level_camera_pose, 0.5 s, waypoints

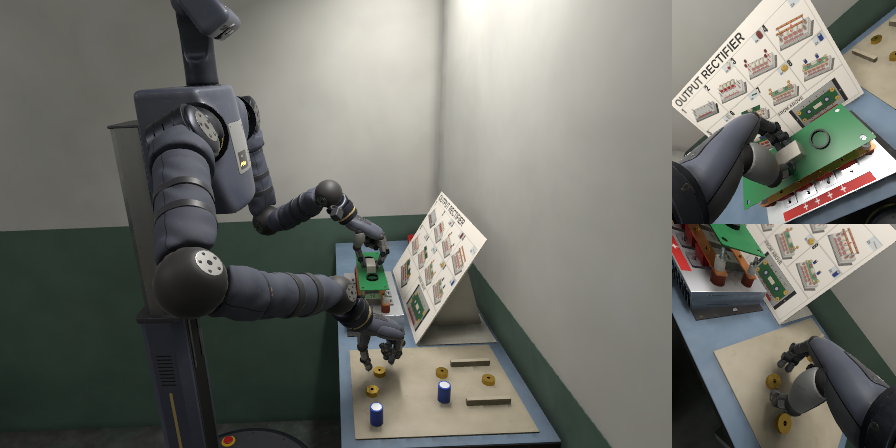R 69 585 809, 0 100 0, 86 0 51, 37, tips 15 21 124, 24 73 125, 6 73 125, -10 40 66, -21 39 59. L 75 492 1113, 0 100 0, -100 0 -1, 18, tips 15 -30 124, 24 -63 125, 6 -64 125, -10 -42 56, -22 -41 51. Base. Camera 1475, -1 32 95, 100 4 0
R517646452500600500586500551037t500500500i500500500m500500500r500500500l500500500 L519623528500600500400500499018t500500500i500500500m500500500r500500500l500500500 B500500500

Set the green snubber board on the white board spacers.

R517646452500600500586500551036i500501499l499500500 L518624528501600499400500499004t503476491i497514495m500511495r499499500
